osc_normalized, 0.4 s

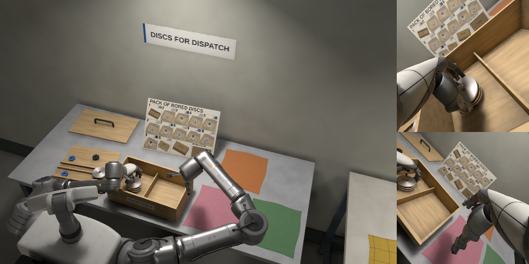R 576 -211 232, 0 0 -100, 95 30 0, 104, tips 9 -10 133, 25 112 135, 6 113 135, -11 113 131. L 612 97 60, 3 0 -100, -100 8 -3, 68, tips 12 -8 134, 26 -92 135, 6 -92 135, -11 -47 60. Base. Camera -433 -581 1539, 70 23 -68, 33 -95 2

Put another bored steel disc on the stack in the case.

[0.000, 0.000, 0.000, 0.000, 0.000, 0.000, -1.00, 0.000, 0.000, 0.000, 0.000, 0.000, 0.000, 0.000, 0.000, 0.000, 0.000, 0.000, 0.000, 0.001, -0.002, -0.001, 0.000, 0.000, 0.000, -0.45, 0.001, 0.101, 0.003, 0.004, -0.059, 0.000, 0.000, -0.066, 0.004, 0.000, 0.000, 0.000, 0.000, 0.000, 0.000]
